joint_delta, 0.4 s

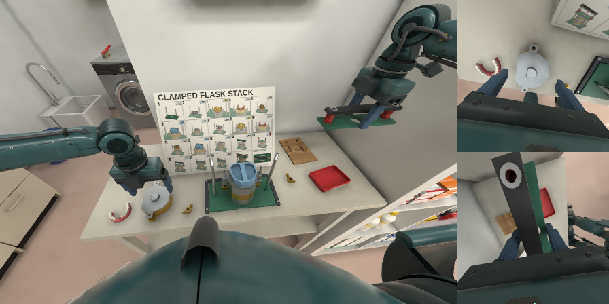R joints 120 69 -109 92 -80 99 -68, 447 -426 246, 0 -1 -100, -100 2 0, 52. L joints 90 51 -102 119 85 -80 68, 387 189 81, 0 0 -100, -1 -100 0, 97. Torso joints 422. Base. Head -7 46. Camera 110 -11 501, 69 -9 -72, -12 -99 0

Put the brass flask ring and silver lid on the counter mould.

R503499502500501505501488 L489500495500485509504500 B500500500 E501500
